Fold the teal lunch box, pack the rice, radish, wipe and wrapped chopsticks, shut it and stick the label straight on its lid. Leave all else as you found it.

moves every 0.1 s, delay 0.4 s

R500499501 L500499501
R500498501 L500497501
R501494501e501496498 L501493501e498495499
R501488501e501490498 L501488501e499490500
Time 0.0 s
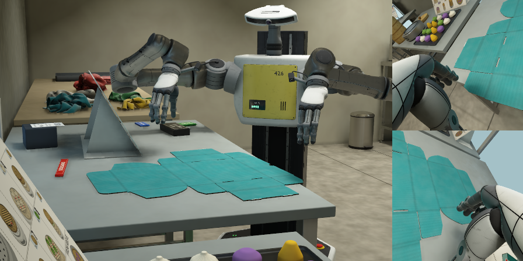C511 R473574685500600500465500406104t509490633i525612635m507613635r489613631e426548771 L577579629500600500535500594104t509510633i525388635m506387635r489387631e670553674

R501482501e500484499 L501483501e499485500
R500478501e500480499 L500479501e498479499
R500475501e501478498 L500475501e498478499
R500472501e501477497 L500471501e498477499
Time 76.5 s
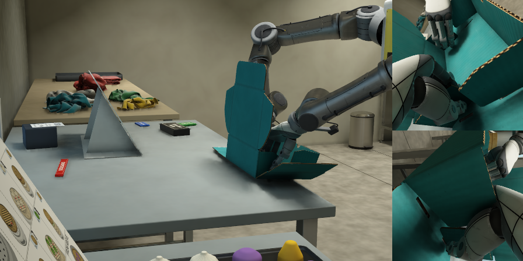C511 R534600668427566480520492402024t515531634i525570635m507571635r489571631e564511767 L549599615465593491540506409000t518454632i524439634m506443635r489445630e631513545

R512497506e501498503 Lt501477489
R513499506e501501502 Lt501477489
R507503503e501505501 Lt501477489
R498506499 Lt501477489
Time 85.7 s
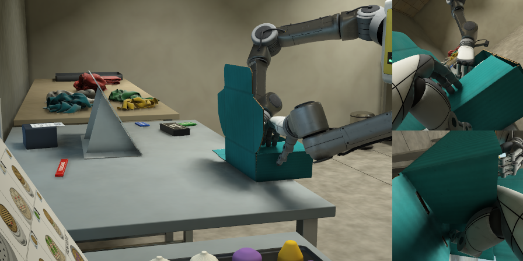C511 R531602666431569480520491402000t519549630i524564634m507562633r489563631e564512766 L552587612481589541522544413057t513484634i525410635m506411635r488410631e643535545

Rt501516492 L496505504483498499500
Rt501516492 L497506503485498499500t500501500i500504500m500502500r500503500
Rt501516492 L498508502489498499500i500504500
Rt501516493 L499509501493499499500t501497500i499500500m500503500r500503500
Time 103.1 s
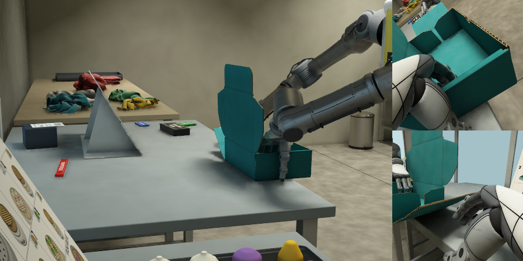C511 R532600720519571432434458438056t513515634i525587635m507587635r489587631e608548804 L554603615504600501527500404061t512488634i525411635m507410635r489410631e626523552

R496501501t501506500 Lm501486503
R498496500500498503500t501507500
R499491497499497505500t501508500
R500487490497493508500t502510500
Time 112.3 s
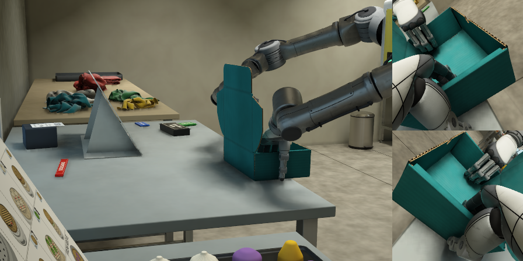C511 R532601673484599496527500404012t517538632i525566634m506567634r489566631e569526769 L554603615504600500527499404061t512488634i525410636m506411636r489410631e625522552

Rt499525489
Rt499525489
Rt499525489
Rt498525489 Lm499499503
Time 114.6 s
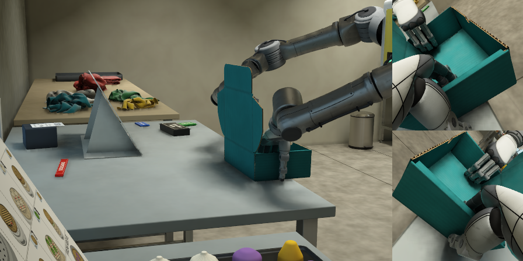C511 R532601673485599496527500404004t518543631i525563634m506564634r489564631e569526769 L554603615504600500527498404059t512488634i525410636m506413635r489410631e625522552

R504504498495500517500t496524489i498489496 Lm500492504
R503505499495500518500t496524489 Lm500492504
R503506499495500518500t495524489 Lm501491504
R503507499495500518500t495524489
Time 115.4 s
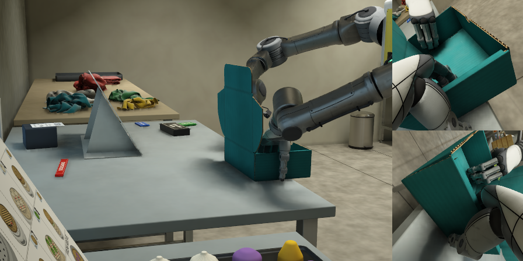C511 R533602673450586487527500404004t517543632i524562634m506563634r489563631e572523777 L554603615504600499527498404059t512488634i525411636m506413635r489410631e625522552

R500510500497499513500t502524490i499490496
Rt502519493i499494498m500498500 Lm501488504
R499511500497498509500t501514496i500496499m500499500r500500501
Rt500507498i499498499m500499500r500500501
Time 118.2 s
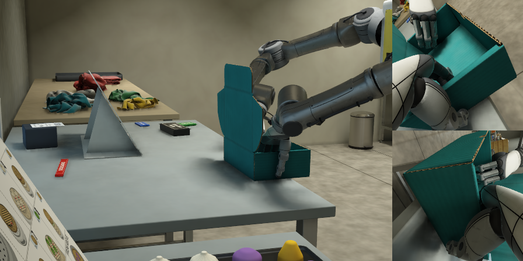C511 R532599673436575482527500404021t515532634i525568636m507569636r489569631e575526781 L553602615493600494527496404026t516465631i524426634m507420634r489417631e626519551

R502500500t500501500i500499500r500499500 L500498498496500515500t501490498i500504499m500502499r500506500
Rt500505500i500498500m500499500r500502500 L500498497496500516500t500499500i500501500m500502500r500501500
Rt501511497i499494498m500497499 L501498498497501516500t500498500i500503500m500505500r500502500e503494497
Rt500499500i500502500m500499500 L502499499497501515500t500500501i500503501m500508501r500505500e509506495
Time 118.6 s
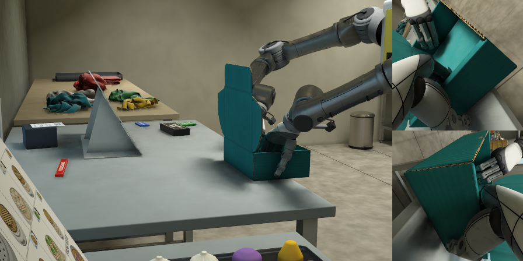C511 R532599672435574482527500404014t516535633i525565635m506567635r489565631e575527782 L551601613467594487528497404036t514475634i525424635m507422635r489422631e631515545

Rt499496501 L502500499497500514500m500510500r500505500
Rt499494502 L500500498497500513500t500497500i500505500m500505500r500505500
Rt500498501 L500499497497500508500t501497500i500506500m500503500r500504500
L500499499498500503500t501497500m500501500
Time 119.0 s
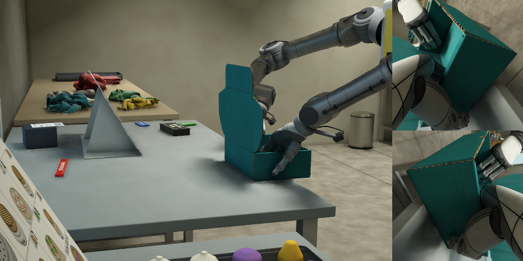C511 R532599672435574482527500404009t517539633i524564635m506565635r489567631e575527782 L550600612446583483528499404028t515471634i525427635m506427635r489427631e634512543

Lt500497500
Rt500502500r500499500 L501500501t500495499i500503499m500502499r500504500
Rt501505500i500497500m500496500r500496500 Lt500501500i500501500m500501500
Rt501506500i500496500m500495500r500495500 Lt500499500i500504500m500503500
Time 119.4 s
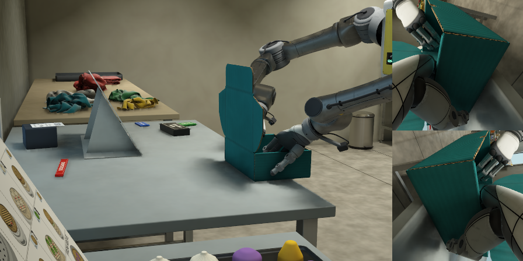C511 R532599672435574482527500404016t516534635i525567635m507566635r489567631e575527782 L549599610437575481528499404019t516468634i525432636m506433635r489432631e640521541

Rt501506500i500496500m500495500r500495500 Lt500498501i500504501m500504501r500505500
Rt500501500i500496500m500499500r500495500 Li500505500m500505500r500505500
Ri500495500m500500499r500499500 Lt501496500i500500499m500501500r500501500
Rt501505498i500499499m500498499r500498499 Lt501495500m500499500r500499499
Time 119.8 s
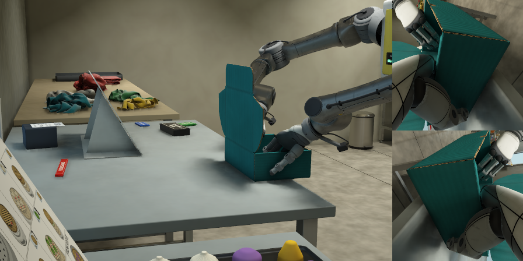C511 R532599672435574482527500404009t516538635i525564635m507563635r489563631e575527782 L549599611436575481528499404014t516466634i525435636m506435635r489436632e640522541

Rt502516494i499494497m500495498r500496499 Lt501495500
Rt503526490i498489495m499492497r500496498 Lt500499500m500501500r500501500
Rt503529487i498486494m499491496r500495498 Lt501490496i499507498m500505498r500502499
Rt503529488r500494498 Lt502480492i498512496m500508497r500504499
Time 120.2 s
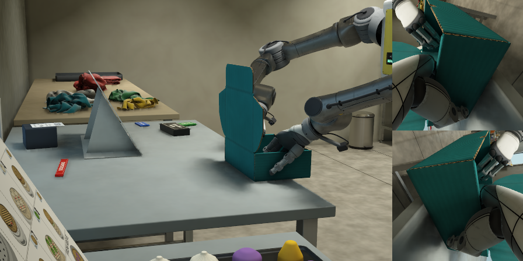C511 R532599672435574482527500404007t517539635i525562636m507563635r488562632e575527781 L549599611436575481528499404008t517461634i525437635m506437636r489437632e640522541

Rt503528488m500491496r500495498 Lt503474488i498515494m499510495r500505498
Rt503528488 Lt502475489m499509496
R498496502t503528488r501494498 L498495502t502474489
R493491505t503528488r501495498 L493491505t502475489
R487490509t503528488 L486490510t502475489i497513495e482492509
R481493513t503528488r500494498 L480492514t502474489
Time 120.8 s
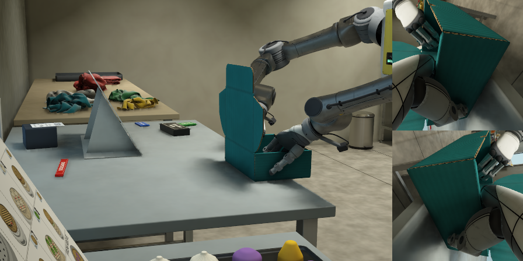C511 R532599672435574482527500404004t517541634i525561635m506561635r488561632e575527781 L549600611436575481528499404004t517459634i525439635m506438635r489438631e640522541

R480496513t503528488e487467491 L479495514t502474489
R480497513500501500500t503528488r500495498e498492500 L481498513t502474489
R481498512t503528488 L482498512500501501500t502474489
R481499514t503528488r500494498 L480498513t502475489
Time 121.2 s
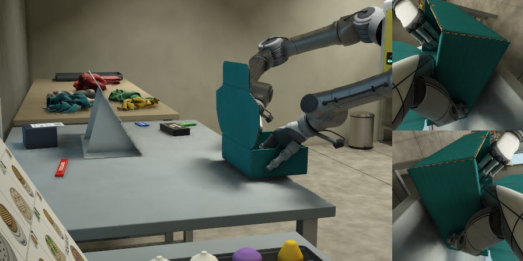C511 R528597675435574482527500404004t517541634i526561635m507561635r489561632e572518781 L544597613436575481528499404004t517459634i525439635m506438635r489438631e634519544

R477499517499501500500t503528488 L476498516t502475489e472492522
R474500518t503528488 L473499517t502475489e469489526
R473500518t503527488 L472499517t502475489e470490528
R473500518500501501500t503527488 L473499516t501475489e475497527
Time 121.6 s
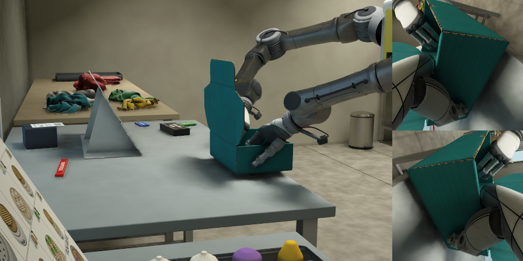C511 R518596681436575483527501404004t517541634i526561635m507561635r489561632e575521784 L535596619436575481527499404004t517459634i524439635m506438635r489438631e626518551

R475500517t503527488 L475499515t501475489e483511524
R480502514t503527488 L479501513501500501500t501475489
R486504509t503527488 L486505509t501475489
R491505506t503527488 L491507505500500501500t501475489
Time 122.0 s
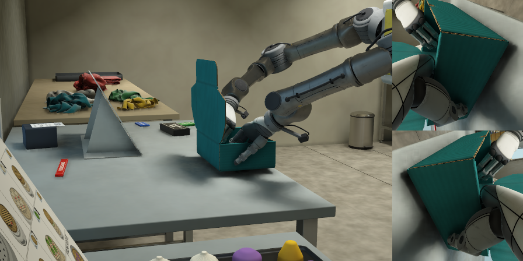C511 R506596689436575482526500404004t517541634i526561635m507561635r489561632e580532785 L523596627436575481526498404004t517459634i524439635m506438635r489438631e613514562

R495505503t503527488 L494507504t501475489
R498504502t503527488 L498504502t501475489
R500500501500501500500t503527488 L501501501t501475489
Rt503527488r500493497 Lt501475489
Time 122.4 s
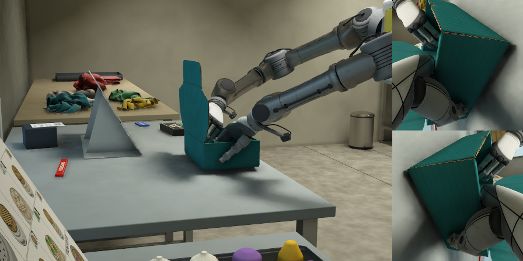C511 R497598694436574482526500403004t517541634i526561635m507561635r489561632e581536783 L513598632436575482526499403004t517459634i524439635m506438635r489438631e610521568

Rt503527489 Lt501475489
Rt503527489 Lt500475489
Rt503527488r500494497 Lt500475489
Rt503527488 Lt500475489
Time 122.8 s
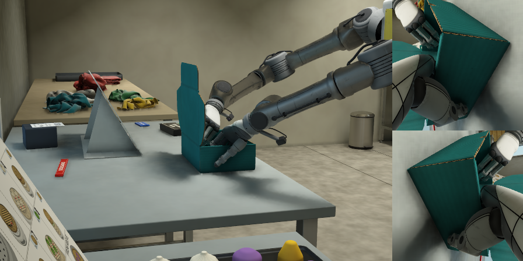C511 R496599695435574483526500403004t517541634i526561635m507561635r489561632e581537783 L512600633436575482526499403004t517459634i524439635m506438635r489438631e610524570

Rt503527488 L504498499t500475489
Rt503527488 L504497498t500475489
Rt503527488 Lt500475489m500509496
Rt502527488 Lt500475489
Rt502527488 Lt500475489
Rt502527488 Lt500475489
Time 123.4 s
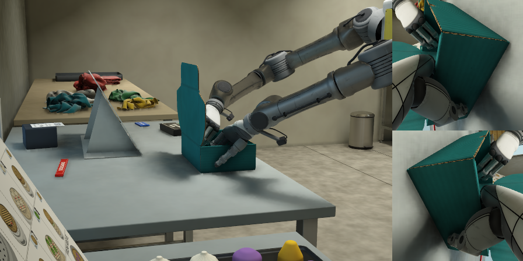C511 R496599695435574483525500403003t517542634i526561635m507562635r488561631e581537782 L512599633436574482526499403004t517458634i524439635m506438635r489438631e610523569

R501500500500501501500t501515495i498492498m500495498r500497499 L503500499t500475489
R501499500t500501500i500499500m500499500r500499500 L504502499500500502500t499476489
R501499500500500502500t500499500i500501500m500501500r500501500 L504503498500500503500t499475489
R501498500499500502500 L504503498t499476489
R502498500499500502500t500501499i500499499m500499499r500499499 L504503498499499501500t499476489
R502498499499500502500 Lt499476489
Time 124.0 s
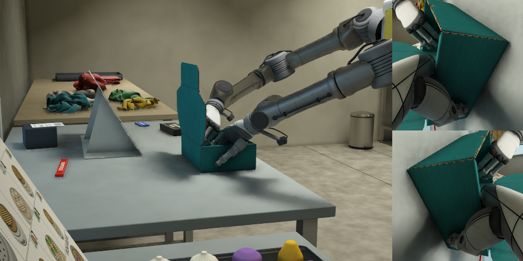C511 R496599695435574483525500403005t517541635i525562635m507562636r488562632e581537783 L513600633435574482525499403004t517458634i524439635m507438635r489438631e611523569

R502497499499500503500t500497499i500502499m500502499r500502499 Lt499476490
R503496499t499492500i500507500m500506500r500505499 Lt499476490
R507493500500500502500t499494500i500505500m500504500 Lt499476490
R514485502t499494500i499506500m500504500r500505500 Lt499476490
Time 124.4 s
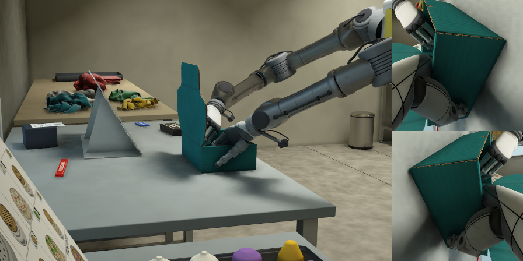C511 R496599695433572482525500403007t517540634i526564635m507564636r488564632e582539783 L513600632433572482526499403004t517458633i524439635m507438635r489438631e610522569

R521478504i499504500m500503500 Lt499476490
R526473506t499494500i499506501m500506500r500506500 Lt499476490
R526473506499502498500t499497500i500503501m500503500r500503500 Lt498476490
R519474505496505494500t499495500i500504500m500504500r500504500 Lt498476490
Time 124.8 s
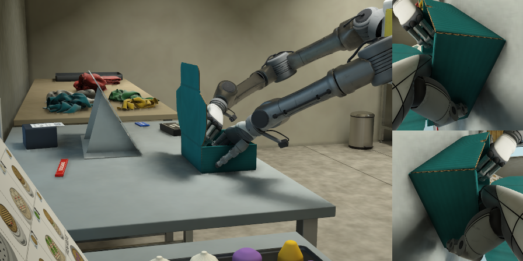C511 R499596695430570482525500403020t516533634i526570635m507569635r488569631e583536787 L513600632433572482526499403004t517459634i524439635m507438635r489438631e610521569

R512477505495507490500i500503500r501503500 Lt498476490
R508480505494509487500i500502500 Lt498476490
R505481504493510486500t500498500m499501500r500502500 Lt498476490
R504481504492511486500i500499500 Lt498476490
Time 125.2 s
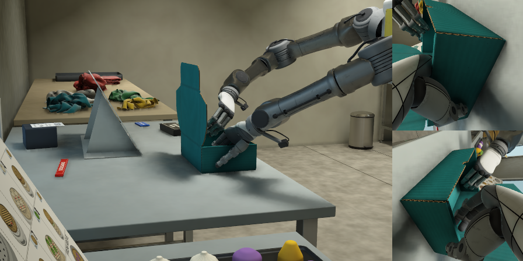C511 R509585698432571483521497402030t515528634i525575635m507574635r488574631e584522796 L513600632433572481526499403004t517459634i524439635m507438635r489438631e610522569

R504482505492511486500m500501500r500501500 Lt498476490
R503482505493510486500 Lt498476490
R503482505493510486500t500499500i500501500m500502500r500501500 Lt498476490
R504482505493511487500m500501500 Lt498476490
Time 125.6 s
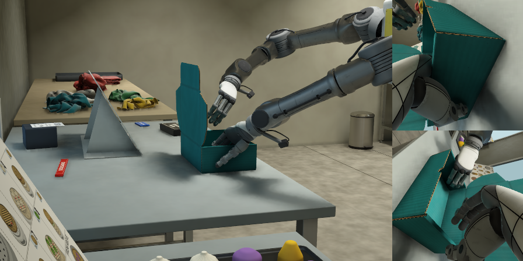C511 R512577701445582484504484401035t514525634i525577635m506576635r489577631e584513799 L513600632433572481526499403004t517459634i524439635m507438635r489438631e610522569

R504482506493511487500t500498500m500501500r500501500 Lt498476490
R504483506493511486500i500501500 Lt498476489
R503483505493511486500i500501500m500501500r500501500 Lt497476490
R504483505493511486500 Lt497476490
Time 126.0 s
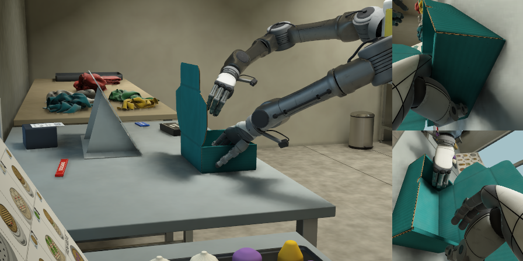C511 R514570704461590482483474405036t514525634i525577635m506577635r489578631e585505802 L513600632433572481526499403004t517459634i524439635m507438635r489438631e610521569

R504482505492510487500i500501500m500501500r500501500 Lt497476490
R503483505492510487500 Lt497476489m499509495
R500481502491510489500 Lt497476490
R495478495488508493500 Lt497476490
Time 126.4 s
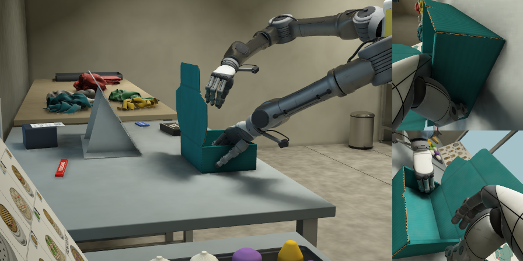C511 R516563706477595477462470413039t514523634i525578635m507578635r489579631e587499804 L513600632433572481526499403004t517459634i524439635m507438635r489438631e610522569

R491476488485507497500 Lt497476490m500509496
R488475484483506500500 Lt497476489
R487475482482506502500 Lt497476489
R486475481481506502500 Lt497476490
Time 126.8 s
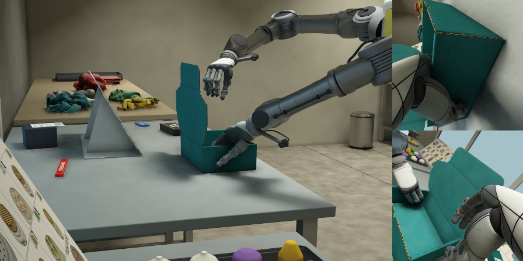C511 R516555707489593465445465424039t514523634i525579635m507579635r489579631e589497806 L513600632433572481526499403004t517459634i524439635m506439635r489438631e610522569

R486474481481506502500 Lt496476490
R486474481482506502500 Lt496476490
R486475481482507502500 Lt496476490
R486475480481507502500 Lt496476490
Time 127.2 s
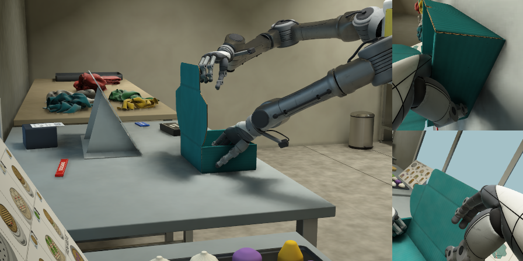C511 R510543698485581443439447441039t514523634i525579635m507579635r489579631e590509806 L513600632433572481526499403004t517459633i524439635m506439635r489438631e610522569

R486476481482506503500 Lt496476490
R484479481483506502500 Lt496476490
R478487482486505502500 Lt496476490
R468500484491504501500 Lt496476490
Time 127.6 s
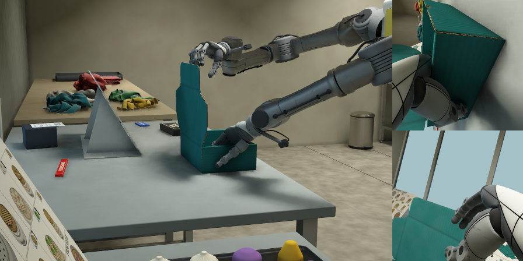C511 R503531690477563425435433463039t514523634i525579635m507579635r489579631e589525800 L513600632433572481526499403004t517459633i524439635m506439635r489438631e610522569

R463510486t500499501m500501500 Lt496476490
R464512487499501499500 Lt496476490
R468511489500501497500t500499500i500501500r500501500 Lt496476490
R472511491501501497500e484498471 Lt495476490
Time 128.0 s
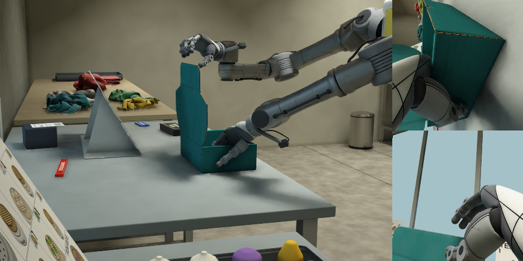C511 R492525683471547416435427482039t514523634i525579635m507579635r489579631e585541785 L513600632433572481526499403004t517459633i524439635m506439635r489438631e610522569

R477513493t500498500i500502500m500502500r500502500e488503472 Lt495476490
R484519495e495511474 Lt495476490
R492522497500501504500t499496500i500503500m500503500r500503500 Lt495476490
R499520498498501509500i500502500 Lt495476490r500503499
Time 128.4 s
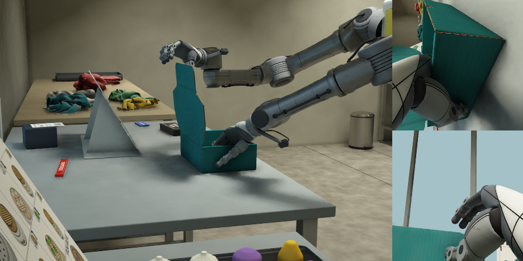C511 R477531678473547416432429482041t514522634i525580635m507580636r489580631e578542772 L513600632433572481526499403004t517459633i524439635m506439635r489438631e610521569

R504515498496500513500t499497500i500502500r500502500 L503502500t495476490
R507513498496500516500t499493500i500501500m500501500r500502500 Lt495476490
R507514498496501518500t498489501i500499500m500502500r500502500 Lt495476490
R507515497495501519500t497484501r500502500 Lt495476490
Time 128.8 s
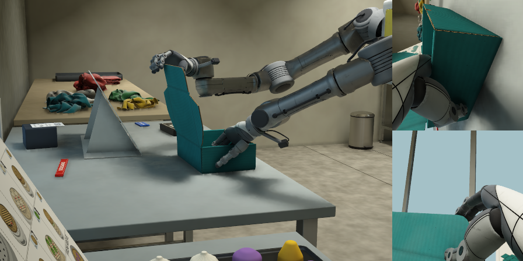C511 R473539677470544415436425484045t514522634i525583635m507583636r489583631e578550762 L513600632433572481526499403004t517459633i524439635m506439635r489439631e610521569

R506516497495500518500t497480502m500503500r500502500 Lt494476490
R506518497496500517500t496474501i500493500m500503500r500503500 Lt494476490
R506516497496500516500t497483499i499488500 Lt494476490
R506515498497500515500t498487499i499490501m500504500r500504500 Lt494476490
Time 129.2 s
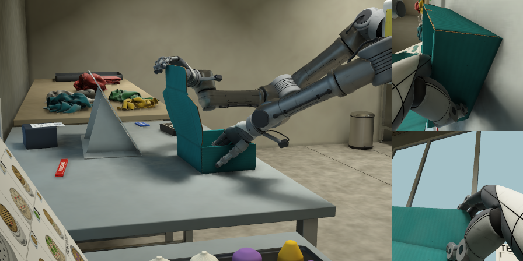C511 R475541677460529413458410490043t515529632i525593635m507585636r489585631e584562750 L513600632433572481526499403004t517459633i524439635m506439635r489439631e610522569

R506514499497500513500t500499500i499492501m500506500r500506500 Lt494476490
R506513498497500511500t501505501 Lt494476490
R506513499498500509500t501505501i499498501m500505500r500506500 Lt494476490
R507513500499500507500 Lt494476490
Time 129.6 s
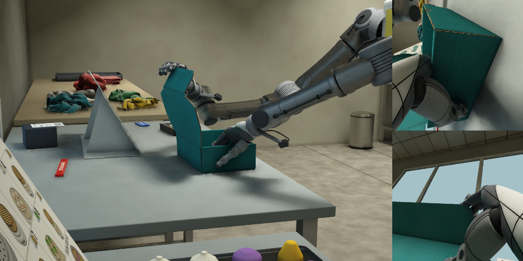C511 R477546677455513412480402495072t511502633i525594635m507588636r489588631e585564740 L513600632433572481526499403004t517459633i524439635m506439635r489439631e610522569

R510514501500500503500t500499500i500500501m500503500r500503500 Lt494476490
R514516502501500497500 Lt494476490
R516518502503499492500i501499500 Lt493476490
R516518502504499487500 Lt493476490
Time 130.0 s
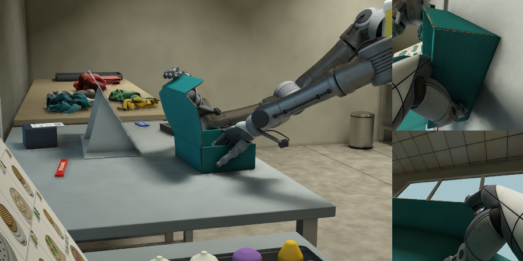C511 R479551678453504412494400499071t511506634i524594636m507595636r489596631e585564735 L513600632433572481526499403004t517459633i524439635m506439635r489439631e610521569

R514518502504500484500 Lt493476490
R511517501504500486500m500494500r500492501 Lt493476490
R506514500503500490500m500491500r500488501 Lt493476490
R503509500502500494500i500501500m499491500r500483502 Lt493476490
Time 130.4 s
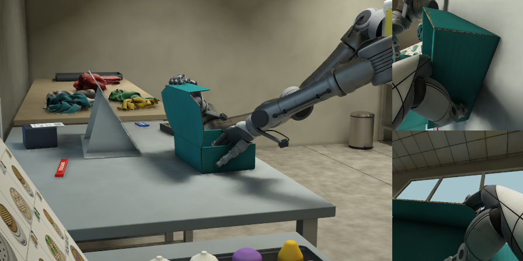C511 R485558679455511411483401496077t511506634i525598636m507601635r489604631e593571741 L513600632433572481526499404004t517459633i524439635m506439635r489439631e610521569

Ri500502499m499494499r499484501 Lt493476490
Rr499485501 Lt493476490
Ri500502500m500500499r499485501 Lt493476490
Rm500503500 Lt492476490
